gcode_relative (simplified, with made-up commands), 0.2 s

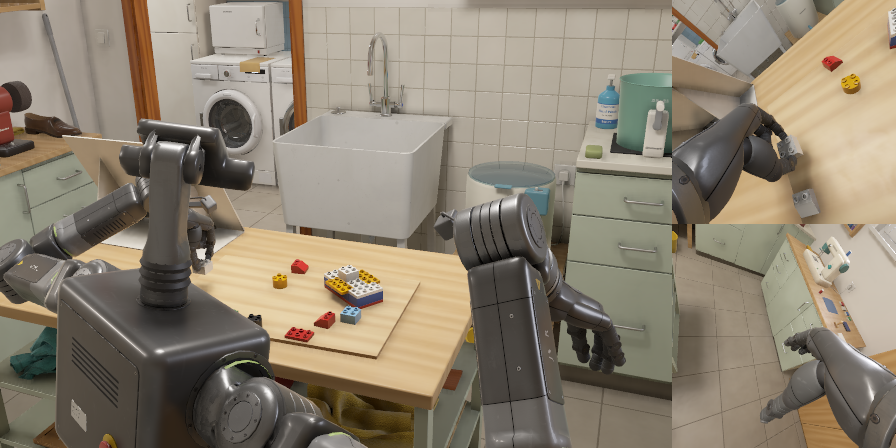R 329 -405 233, 0 0 -100, 98 -20 0, 96, tips 15 -12 123, 21 106 124, 4 106 125, -13 107 122, -28 104 102. L 364 457 74, 0 0 -100, -88 -48 0, 14, tips 15 -27 124, 16 -68 125, 7 -44 63, -10 -41 57, -21 -42 51. Base. Camera -296 -776 687, 60 71 -36, 76 -65 -3

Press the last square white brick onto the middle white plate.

T2 G91 G1 X24.0 Y-29.0 Z25.2 A0.1 B0.0 C-3.8 S0.5
T2 M100 (middle) 0.0 -1.0 -0.8
